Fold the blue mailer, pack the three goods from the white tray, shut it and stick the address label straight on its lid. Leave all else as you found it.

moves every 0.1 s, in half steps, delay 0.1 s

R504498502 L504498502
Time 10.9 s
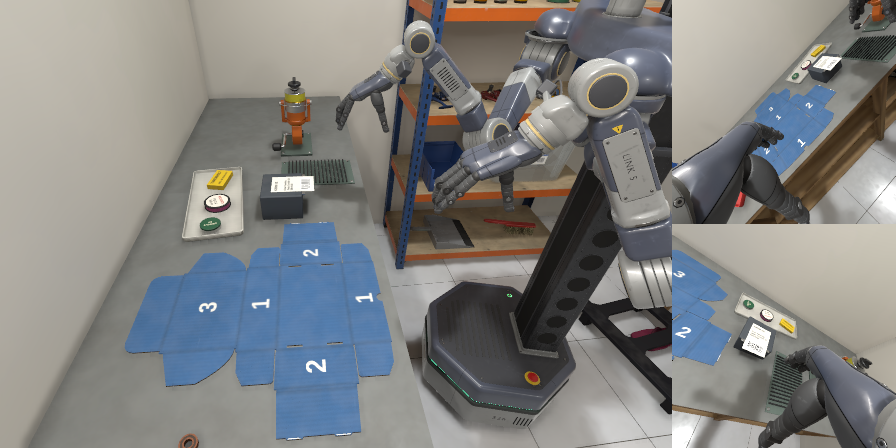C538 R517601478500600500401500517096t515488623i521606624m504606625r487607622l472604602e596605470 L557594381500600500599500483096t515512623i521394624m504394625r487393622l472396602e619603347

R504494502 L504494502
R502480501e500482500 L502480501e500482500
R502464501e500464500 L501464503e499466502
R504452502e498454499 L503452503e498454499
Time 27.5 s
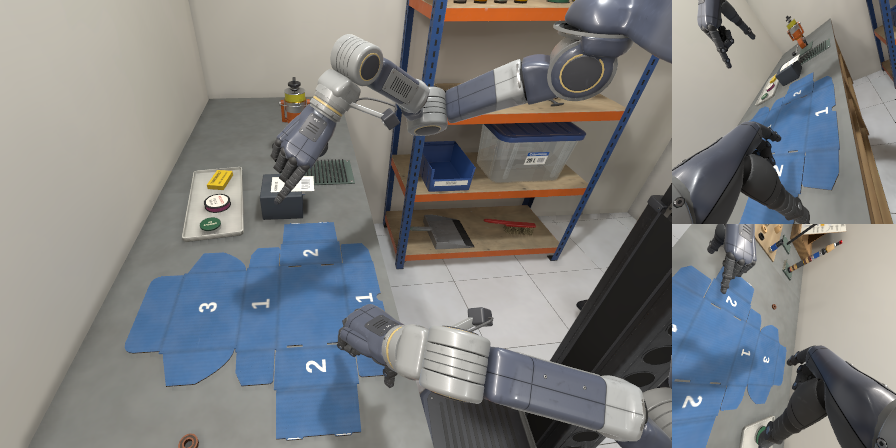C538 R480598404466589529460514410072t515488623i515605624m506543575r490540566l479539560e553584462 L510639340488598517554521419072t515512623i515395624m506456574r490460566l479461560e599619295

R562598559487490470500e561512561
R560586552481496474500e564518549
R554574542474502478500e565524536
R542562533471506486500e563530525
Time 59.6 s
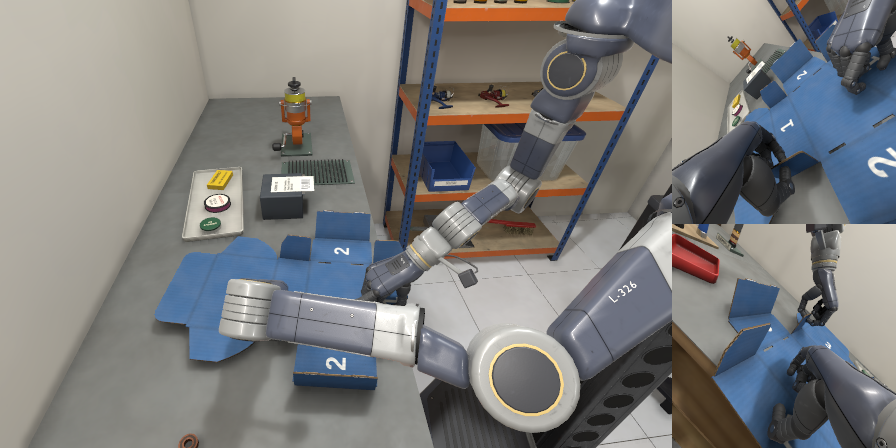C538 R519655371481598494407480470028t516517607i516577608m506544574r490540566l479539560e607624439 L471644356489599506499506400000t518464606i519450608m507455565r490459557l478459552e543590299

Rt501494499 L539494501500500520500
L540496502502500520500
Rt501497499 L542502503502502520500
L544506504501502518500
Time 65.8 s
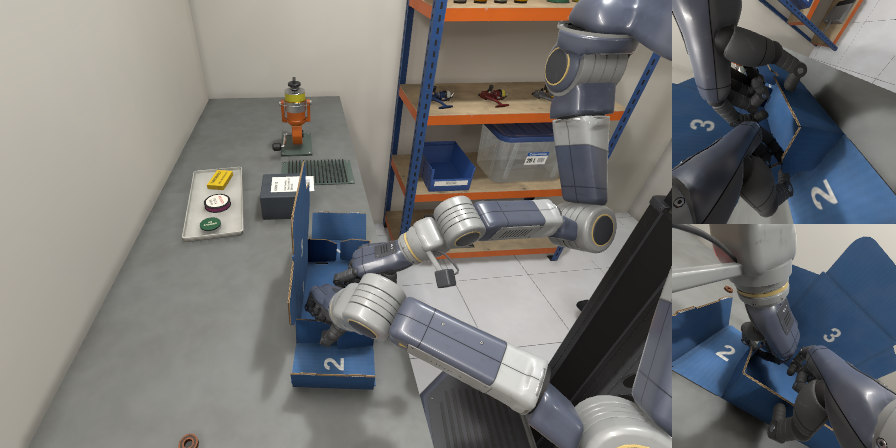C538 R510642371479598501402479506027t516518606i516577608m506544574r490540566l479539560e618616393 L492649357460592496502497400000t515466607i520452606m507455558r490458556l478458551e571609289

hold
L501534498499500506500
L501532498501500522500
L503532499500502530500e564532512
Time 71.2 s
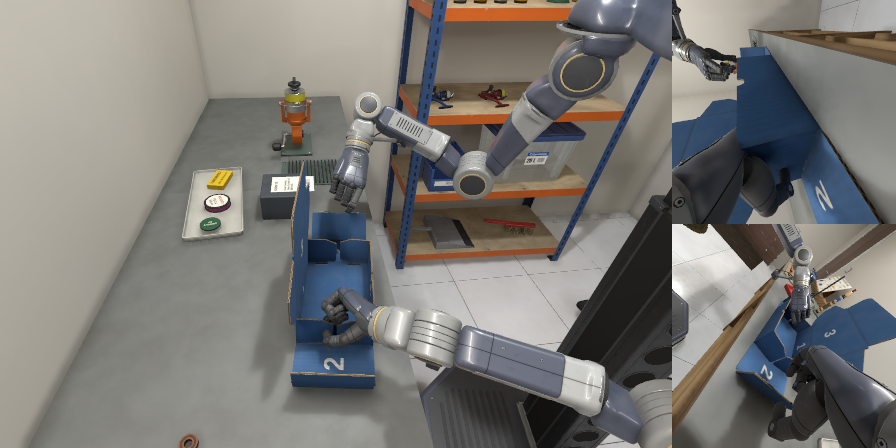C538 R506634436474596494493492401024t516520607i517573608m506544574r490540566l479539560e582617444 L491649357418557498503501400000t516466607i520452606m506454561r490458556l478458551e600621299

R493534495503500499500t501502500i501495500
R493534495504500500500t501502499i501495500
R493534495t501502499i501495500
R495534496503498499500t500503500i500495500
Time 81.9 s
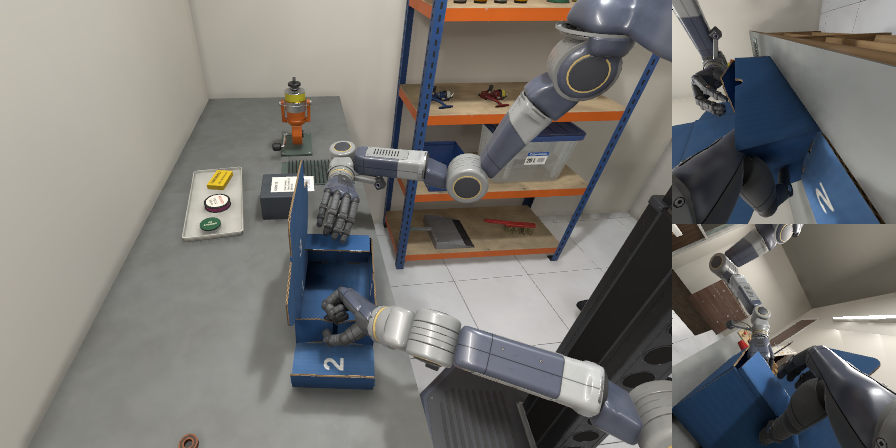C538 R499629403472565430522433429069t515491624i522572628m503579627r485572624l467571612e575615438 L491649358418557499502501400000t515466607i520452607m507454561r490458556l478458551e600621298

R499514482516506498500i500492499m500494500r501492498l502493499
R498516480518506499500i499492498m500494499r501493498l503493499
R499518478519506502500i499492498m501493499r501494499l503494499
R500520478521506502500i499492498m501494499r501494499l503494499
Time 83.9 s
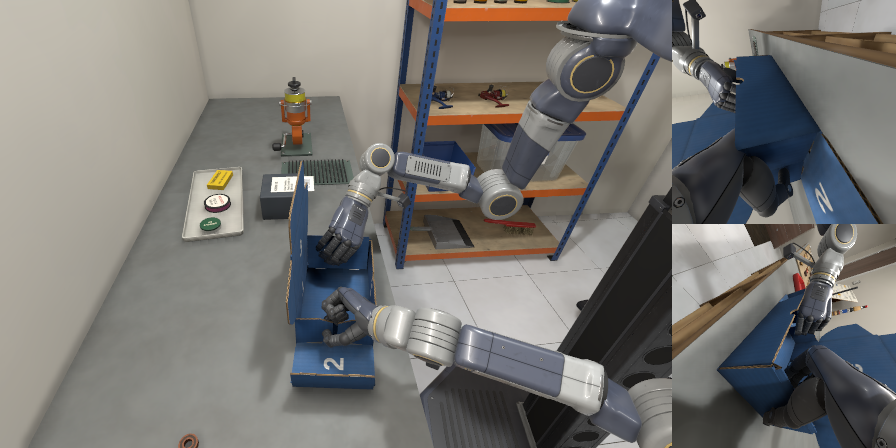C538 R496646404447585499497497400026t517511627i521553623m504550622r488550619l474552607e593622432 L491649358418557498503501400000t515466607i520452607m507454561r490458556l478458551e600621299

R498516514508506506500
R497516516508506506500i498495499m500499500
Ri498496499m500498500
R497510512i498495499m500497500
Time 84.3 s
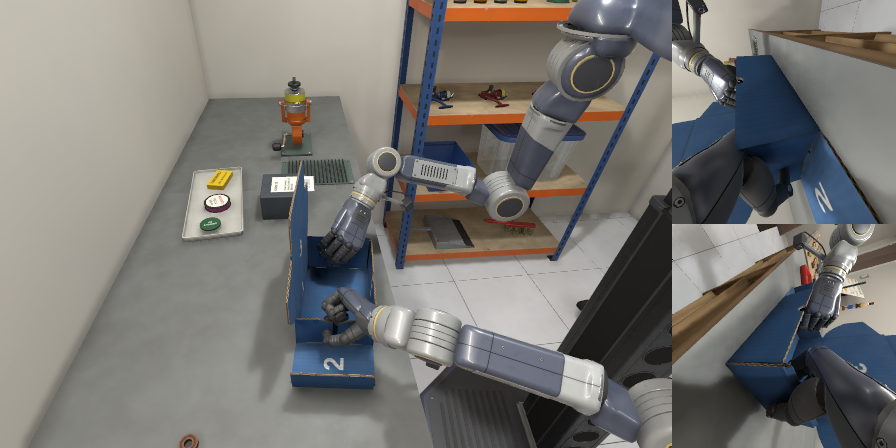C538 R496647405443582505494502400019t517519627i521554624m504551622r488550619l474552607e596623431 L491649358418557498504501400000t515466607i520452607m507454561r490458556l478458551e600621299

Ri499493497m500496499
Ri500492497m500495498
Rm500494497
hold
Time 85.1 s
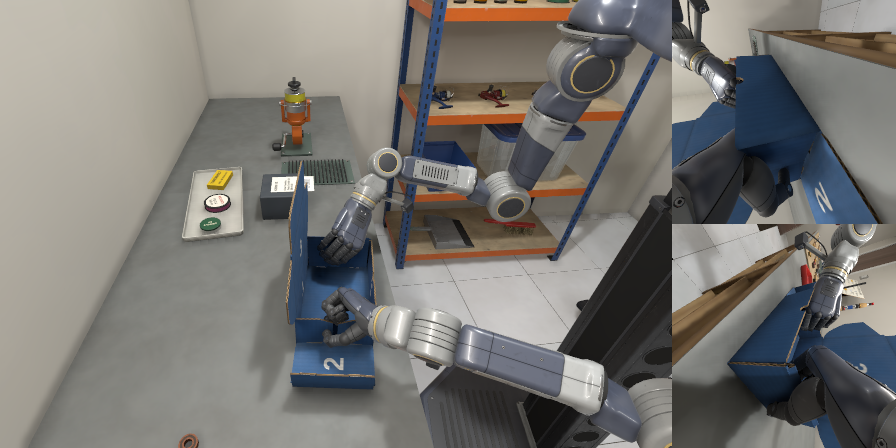C538 R496648406442581505494502400017t517522627i521555625m504552623r488551620l473553608e597623431 L491649358418558498504501400000t515466607i520452607m507454561r490458556l478458551e600621300

R495510513489492515500t501533490i499487495m500493497
R496512509489490515500i499486494m500491496r500496498l500499500
R494514508492492509500t502527491r501494497
R492516508494496504500t503526491
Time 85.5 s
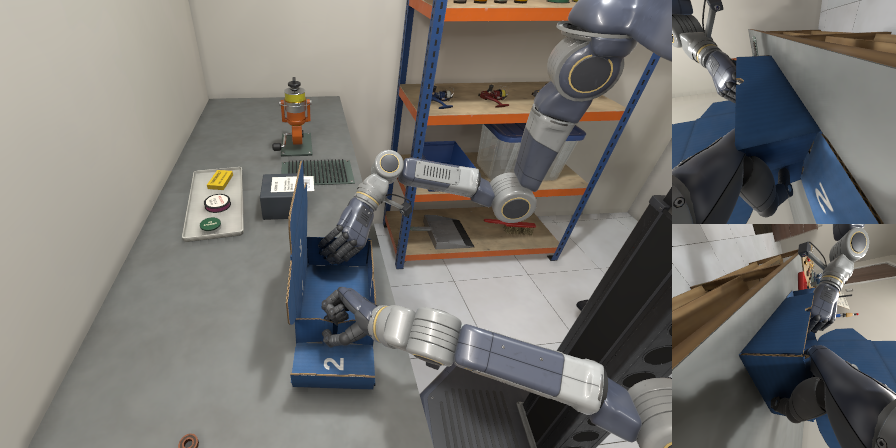C538 R496648408433574495501494400009t515530626i522555625m503554625r487553622l473552609e601624430 L491649358418557498503501400000t515466607i520452607m507454561r490458556l478458551e600621299

R493522506
R494528504
R492534503t503526491i498491497m501496498r500496498
R493540501
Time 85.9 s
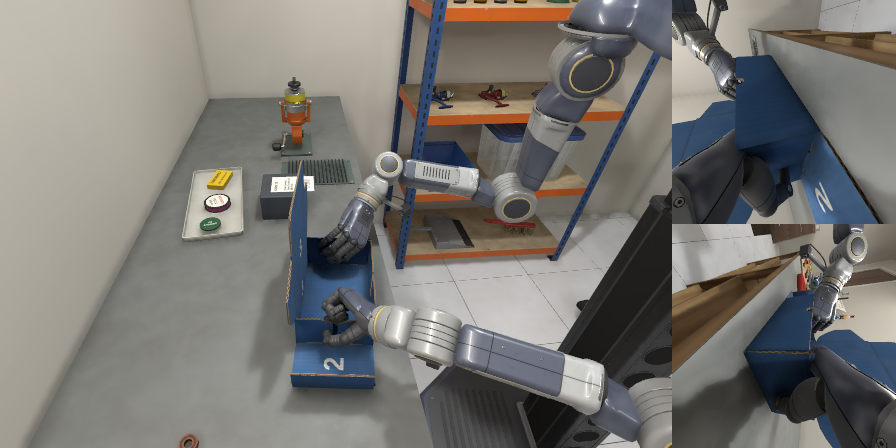C538 R496649408432573494501493400005t514532625i522552624m504552624r488552622l472553609e601624430 L491649358418557497504501400000t515466607i520452607m507454561r490458556l478458551e600621299

R493542501
R493542501
R493542501
hold
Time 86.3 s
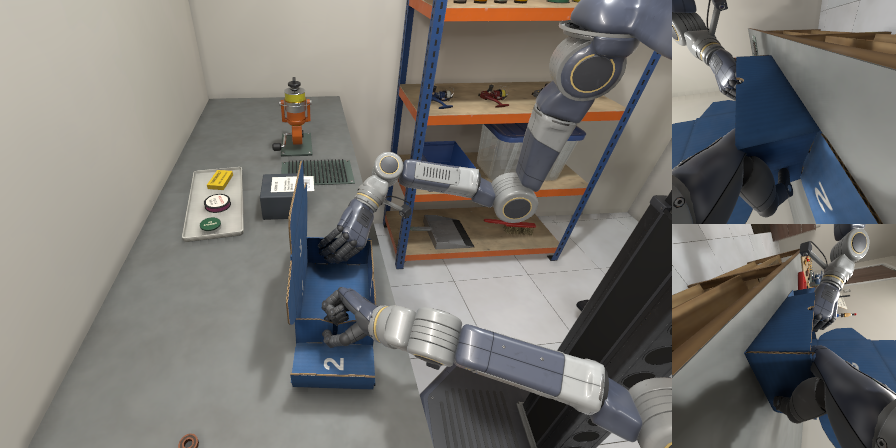C538 R496649409433574495500494400004t512533624i520552624m504552624r487552622l472553609e601624430 L491649358418558497504501400000t515466607i520452607m507454561r490458556l478458551e600621300

hold
R493544501
R493546501
R493548501
hold
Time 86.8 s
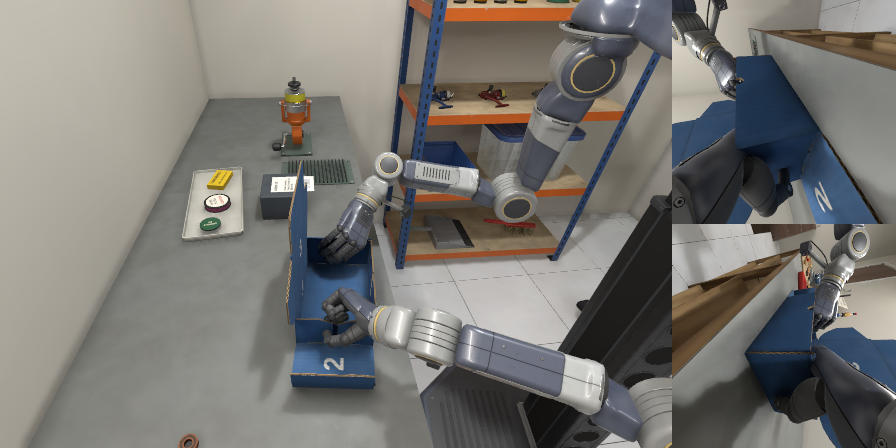C538 R496650408433574495500494400004t512533624i520552624m504553624r487552622l472553609e601624430 L491649358418558497504501400000t515466607i520452607m507454561r490458556l478458551e600621300

hold
hold
hold
hold
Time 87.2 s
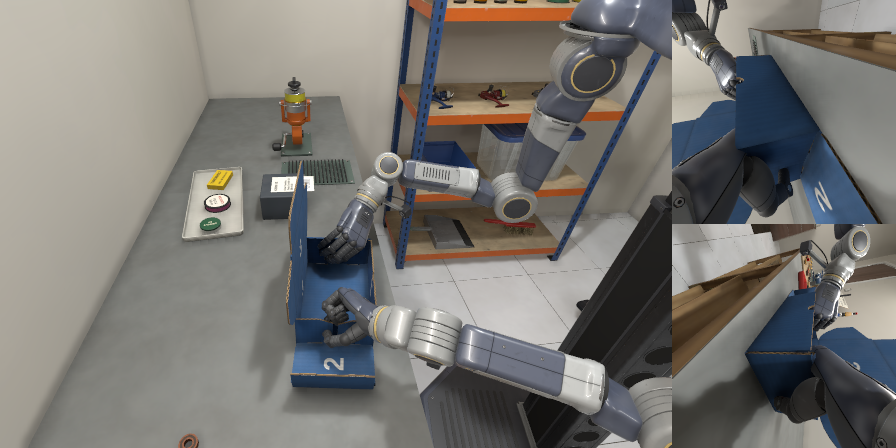C538 R496650409434575496500494400004t512533624i520552624m504553624r487552622l472553609e600624430 L491649358418558497504501400000t515466607i520452607m507454561r490458556l478458551e600621300

R494548499
hold
hold
R493550501
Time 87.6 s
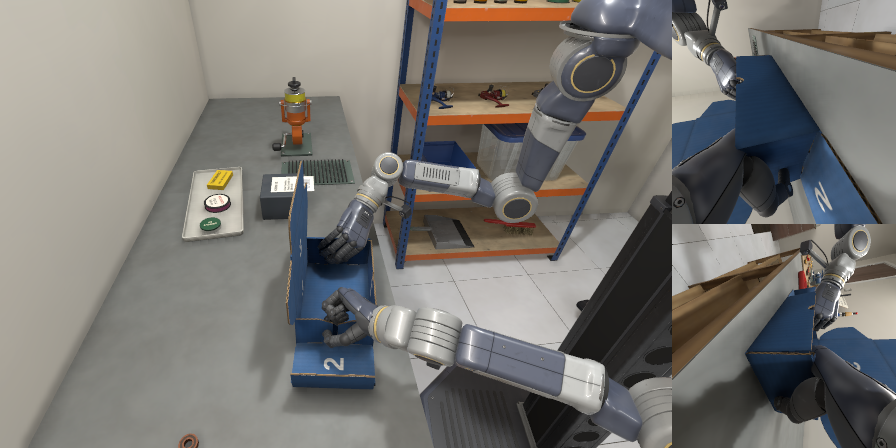C538 R496650408434575496499494400004t511533624i520552624m504553624r487552622l472553609e601624430 L491649358418558497504501400000t515466607i520452607m507454561r490458556l478458551e600621300

hold
hold
R493550501497494503500
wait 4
R494536499
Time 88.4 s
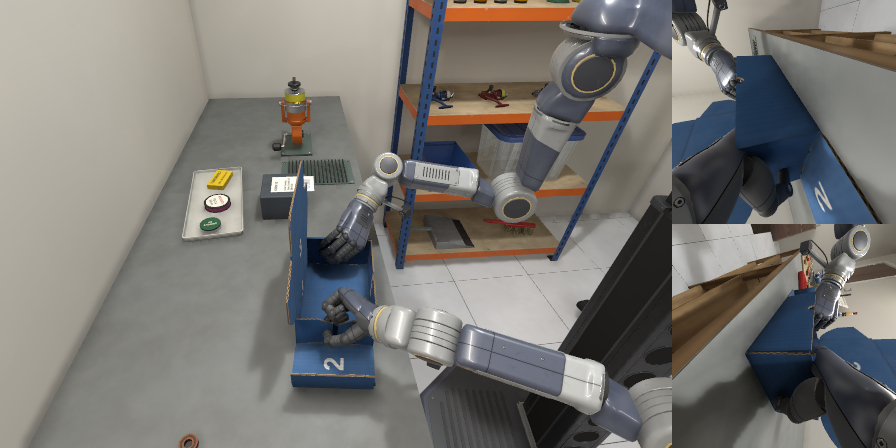C538 R496650408434575496499494400004t511533624i520552624m504553624r487552622l472553609e600624430 L491649358418558497504501400000t515466607i520452607m507454562r490458556l478458551e600621300

R494522499
R494510499
R494498499
R494498499
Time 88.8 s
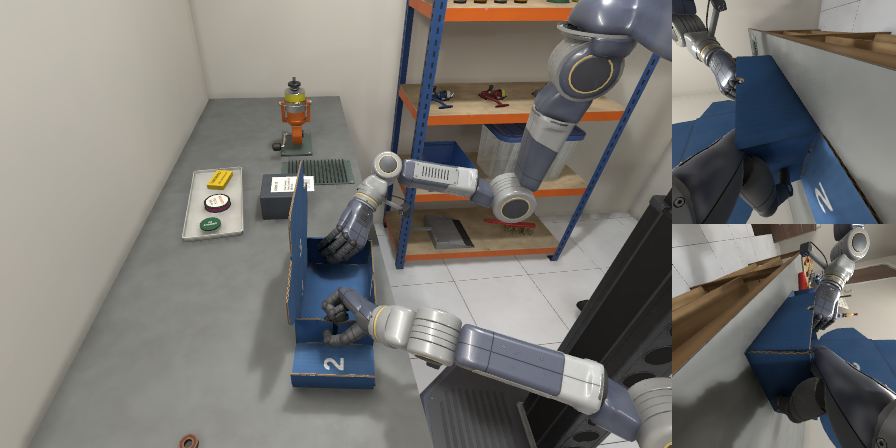C538 R496649409434575495501494400004t512533625i520552624m504553624r487553622l472553609e600624430 L491649358418558497504501400000t515466607i520452607m507454561r490458556l478458551e600621300

Rt504525491m500496498
hold
hold
R494504499
R492508499
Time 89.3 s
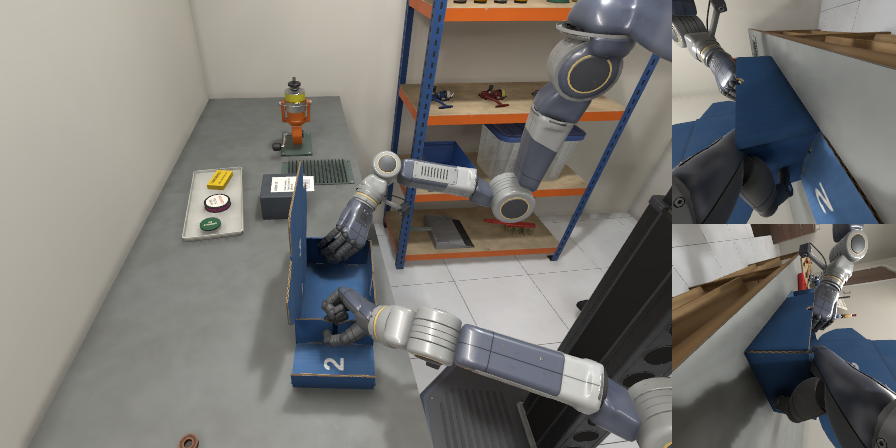C538 R496649409434575494501493400004t513533625i520552624m504553624r487553622l473554610e600624431 L491649358418558497504501400000t515466607i520452607m507454561r490458556l478458551e600621300

R494516499
R496526500497496501500
R496534500
R496540500
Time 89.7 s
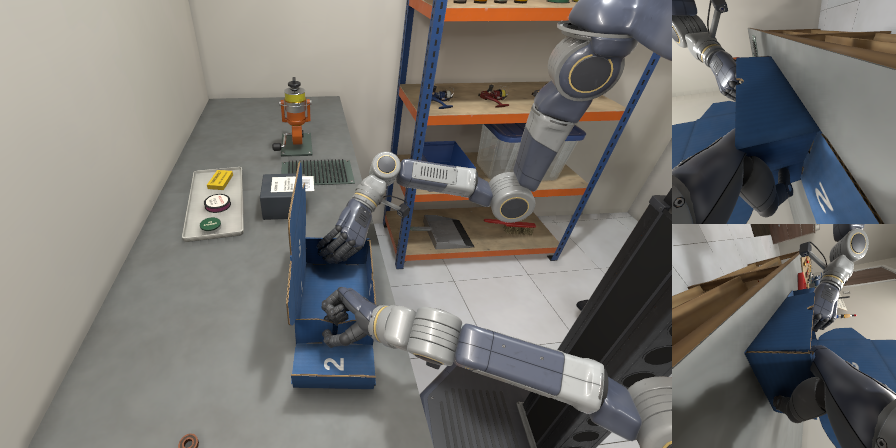C538 R496649408433574494502493400004t513533625i520552624m504553624r487553622l472554610e600624431 L491649358418558497504501400000t515466607i520452607m507454562r490458556l478458551e600621300

R496540500
hold
hold
R496544500
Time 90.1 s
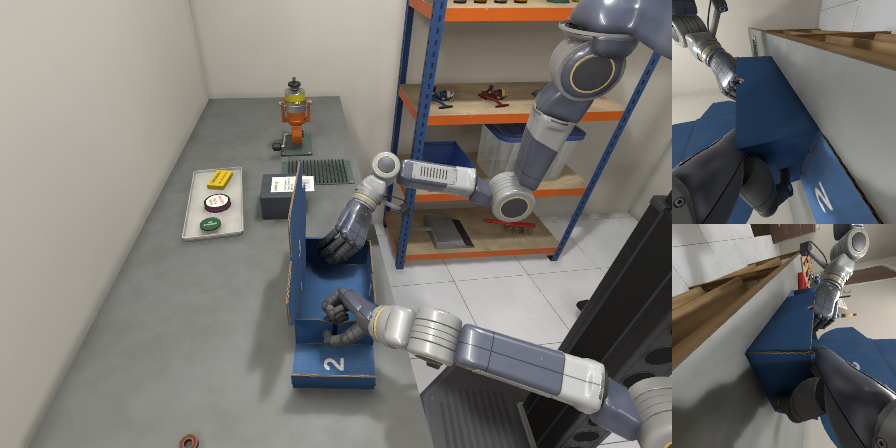C538 R496650408434575494501493400004t512533624i520552624m504553624r487553622l472554610e599624431 L491649358418558497504501400000t515466607i520452607m507454562r490458556l478458551e600621300

R496548500
hold
R496548500
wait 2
R496552500
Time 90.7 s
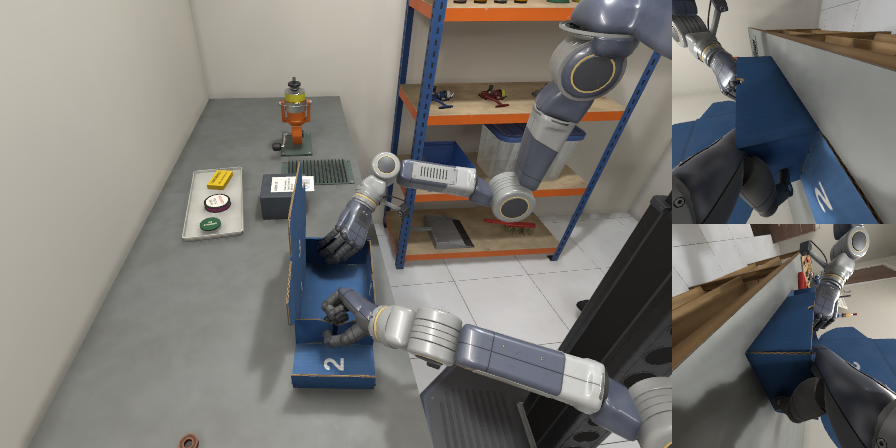C538 R496650408434575494501493400004t511533624i520552624m504553624r487553622l472554610e599624431 L491649358418558497504501400000t515466607i520452607m507454562r490458556l478458551e600621300

R496554500
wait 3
R496556500
hold
hold
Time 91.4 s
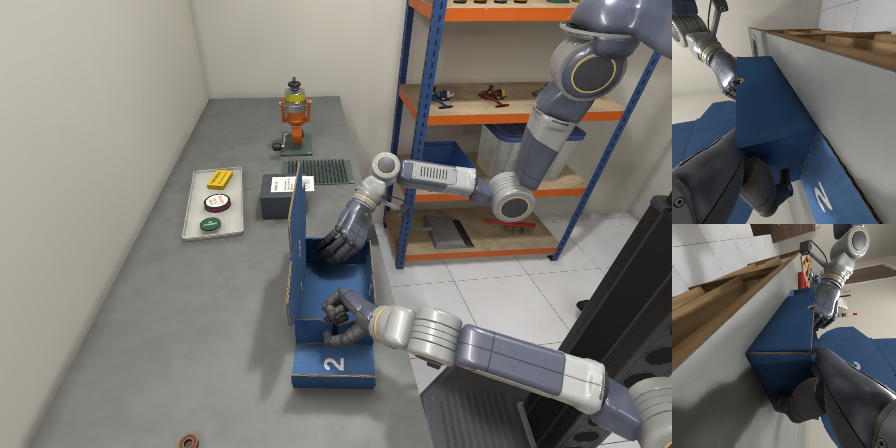C538 R496650408434575495500493400004t511533624i520552624m504553624r487553622l472554610e599624431 L491649357418558497504501400000t515466607i520452607m507454562r490458556l478458551e600621300

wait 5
Rt506523492i500494497m500497499
Rt506521494i500495498r501497499
Rt505519494i500497498m500498499
R496556500t505517495i500497499
Rt505517495i500498499
Rt505516496m500499500
Rt505515496
hold
hold
Rt506522493i500495498m501497498
Rt507531488i500490496m501494497r501496498l501498499
Rt507532487r501495498
hold
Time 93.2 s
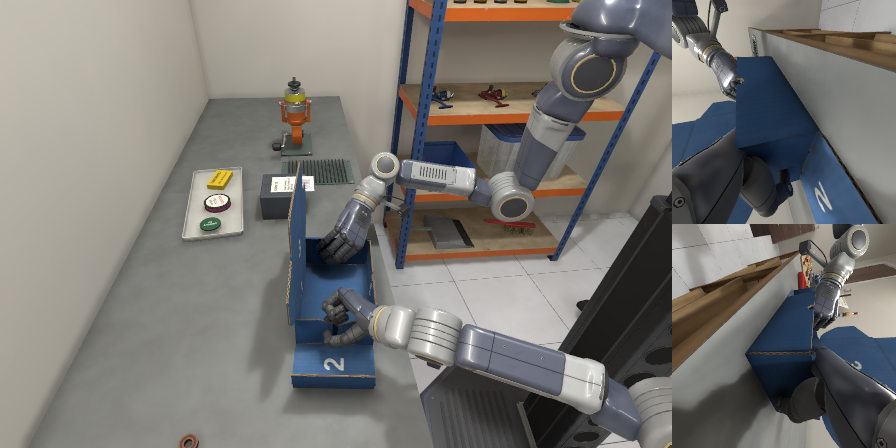C538 R496650408435576495500493400004t511533624i521552624m504552624r488553622l472553609e599624431 L491649357418558497504501400000t515466607i520452607m507454562r490458556l478458551e600621300

Rr500496498
hold
hold
Rt507529489i499491496m500495498
R494556498t507527490i499492497m500496498
R495556496t507526491i499493497
Rt507525491i499494497r501497499
R495556496t506524492m500497499l501499500
Ri500494498
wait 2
R496538498t506521494i500496498m500498499l501498499
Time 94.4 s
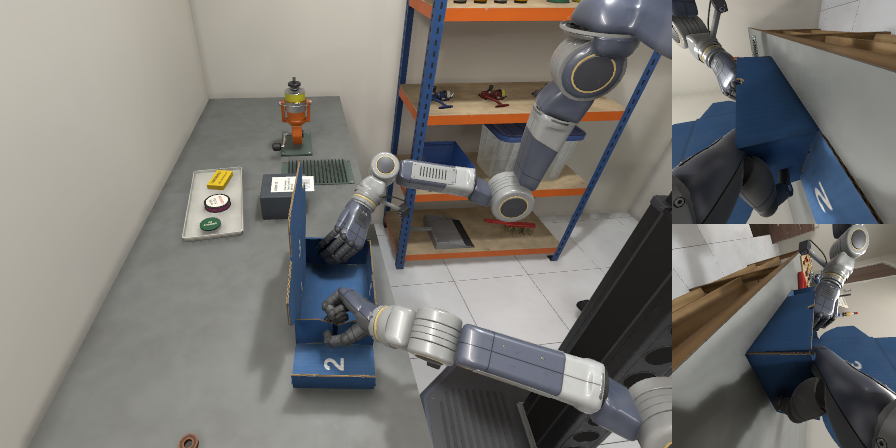C538 R496650408435576495500493400004t510533625i521552624m504552624r487553622l472554610e599624431 L491649358418558497504501400000t515466607i520452607m507454562r490458556l478458551e600621300

R496522500t506519494i500497498
R495508502494492508500t506518495i500497499
R495498502491492507500t505517495i499498499m501499499r500498499l500499500
R495496502487488505500t504516495
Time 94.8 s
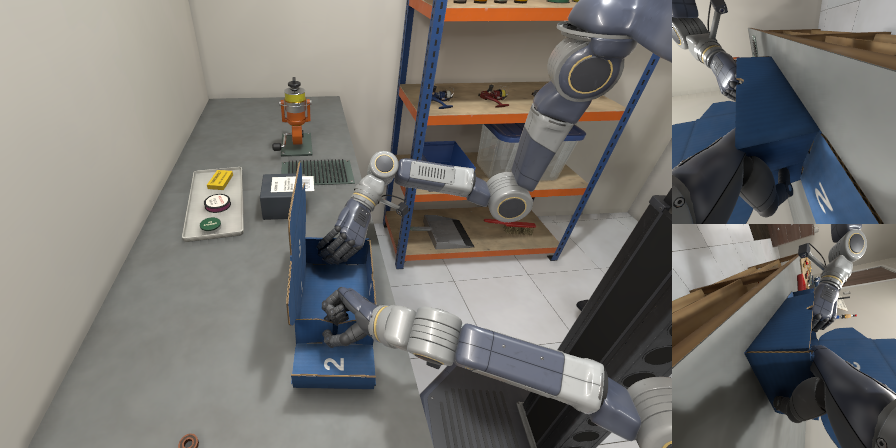C538 R496650408435576492503492400005t512532625i521552624m504553625r487553622l473553609e599624431 L491649358418558497504501400000t515466607i520452607m507454562r490458556l478458551e600621300

R497496503484486506500t502516495
R497496501m500499500
R497498501494496504500t499516495i500499500
Rt498516495l500498499
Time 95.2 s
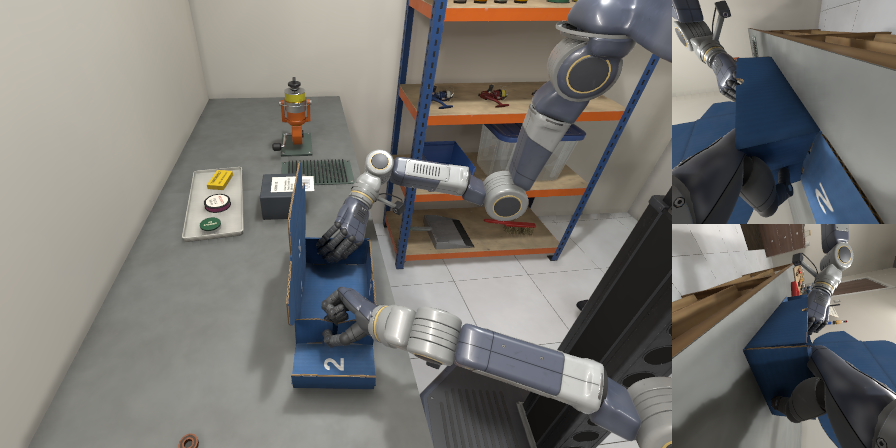C538 R495649408434574484508486401006t515531625i520552624m504553624r487553622l473554610e597623432 L491649358418558497504501400000t515466607i520452607m507454562r490458556l478458551e601621300

Rt497516496
hold
Rt496516496
R499502502t496518494i500498499
R497506501497496503500t496520493i500497499
R496512500t496520493
R496520500t495520493l501498499
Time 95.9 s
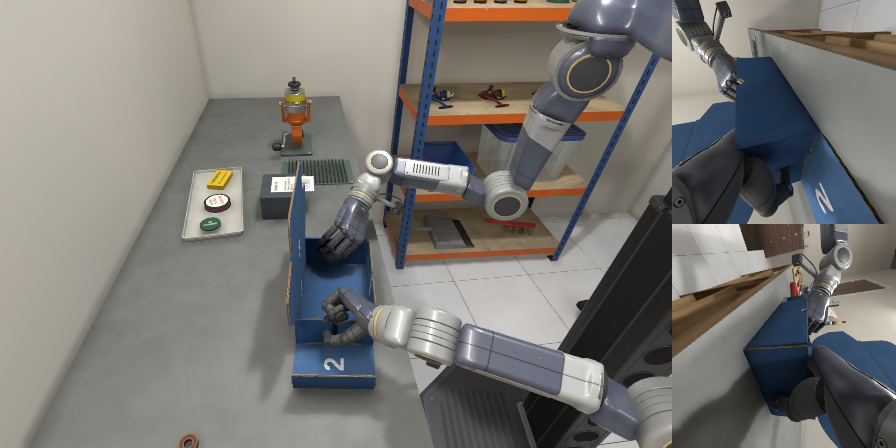C538 R495649408434574483508485401006t515531626i520552624m504553625r487553622l473554609e597623432 L491649358418558497504501400000t515466607i520452607m507454562r490458556l478458551e600621300

R495526502m500499499r501498499
R495532502497494501500
R495536502t503520494i500497499m500498499l500499500
R495538502t503520494
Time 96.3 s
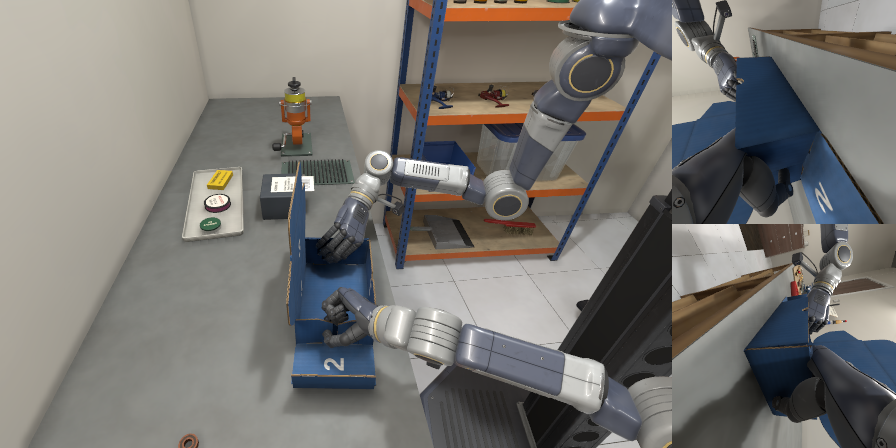C538 R495649408435574484508486401006t513531625i520552624m504553624r488552622l473554609e596623432 L491649358418558497504501400000t515466607i520452607m507454562r490458556l478458551e600621300

R495540502
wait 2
R495546502
R495550502
hold
R495550502
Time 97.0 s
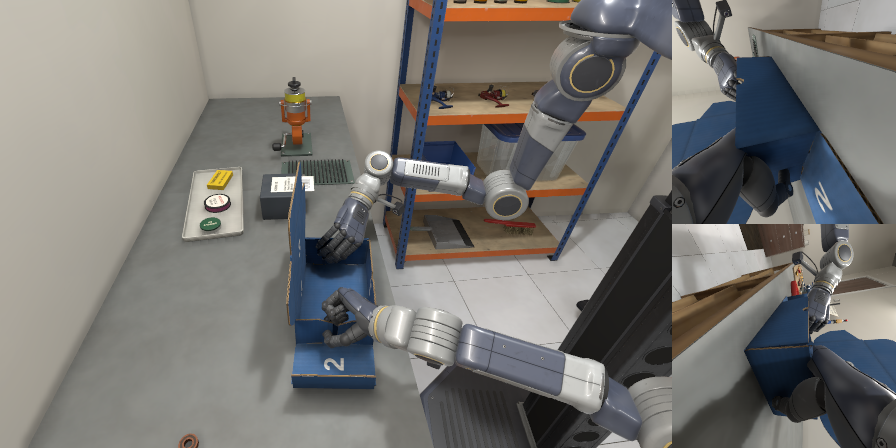C538 R495649408435574484507486401005t514532625i521552624m504552624r488553622l472554610e596623432 L491649357418558497504501400000t515466607i520452607m507454562r490458556l478458551e600621300

hold
hold
R495552502
R495554502
hold
R495554502497492507500
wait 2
R496554500498494506500t504525491i500494497m500497498l501498499
